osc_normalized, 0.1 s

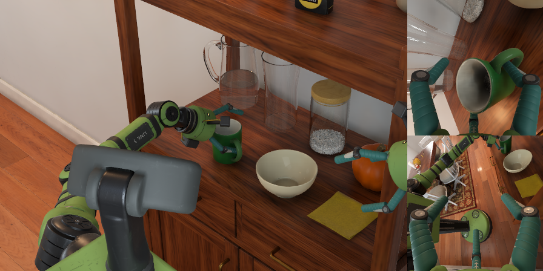R 494 -71 334, -14 81 -57, 98 18 1, 102. L 712 450 71, 81 -21 -55, -48 -77 -42, 102. Camera -323 -576 1080, 55 61 -57, 72 -69 -4

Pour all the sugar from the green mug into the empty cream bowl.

[0.000, 0.000, 0.000, 0.000, 0.000, 0.000, -1.00, 0.007, 0.000, -0.011, 0.000, 0.000, 0.000, -1.00]
